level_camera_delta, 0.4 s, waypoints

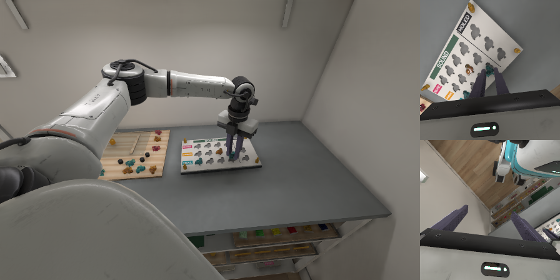R 321 103 -81, 0 100 0, -73 0 68, 128. L 90 432 446, 0 100 0, 81 0 -59, 23. Base. Head 43 39. Camera 486, 0 63 78, 100 0 0

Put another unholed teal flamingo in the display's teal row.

L500502501500499500477 B500500500
